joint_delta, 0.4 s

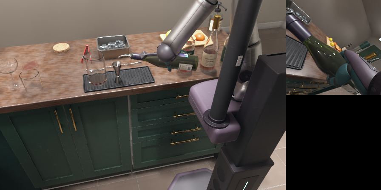R joints -59 20 5 131 108 -63 -46, 349 188 125, 24 -27 -93, 90 -29 31, 49, tips 15 12 123, 21 76 125, 4 76 125, -13 82 122, -28 88 109. Torso joints 806. Camera -548 518 740, 74 -16 -65, -22 -98 0

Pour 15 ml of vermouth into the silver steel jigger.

R503483500511492517520485t499532494i500484498m500491497r500495500l500498501
